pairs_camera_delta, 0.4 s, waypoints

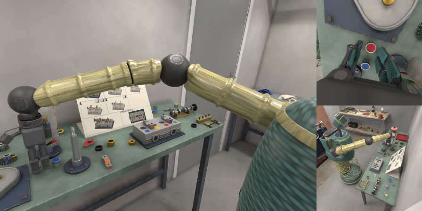R -417 199 596, -6 94 34, -61 -30 73, 45. Base. Camera 456, 5 -94 -35

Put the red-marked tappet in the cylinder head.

position x=+0 y=+3 z=+1 | base forward=+0 left=+0 turn_left=+0.0
